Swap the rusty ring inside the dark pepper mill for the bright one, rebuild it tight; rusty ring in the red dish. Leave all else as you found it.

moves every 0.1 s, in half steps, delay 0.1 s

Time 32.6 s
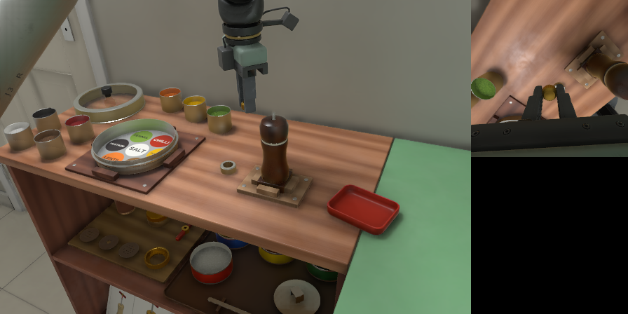C533 R500590426500600499525499403021e469501348

R497574508500538500500
R500576503500536500500
R500570500500532500500
R499558499500528500500
R500540500501518499500
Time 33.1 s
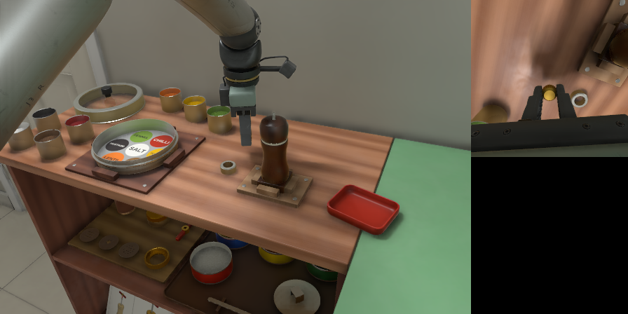C533 R500610428500600499491499400021e470508355

R500524500
R501510499
hold
R501502499
hold
R501502499499500501513
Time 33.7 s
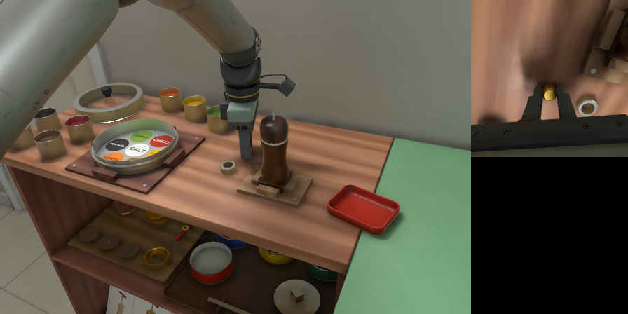C533 R500614428500600500486500401021e471509356

hold
R500502500
hold
hold
hold
R500480500501502499500
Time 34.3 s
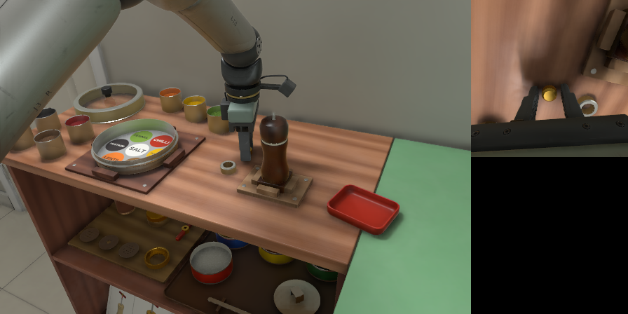C533 R500615428500600500486499401034e471509356

R501460499500502497500
R501454493499508487500
R501460490496516479500
R500462483493520473500
R503466477493520473529
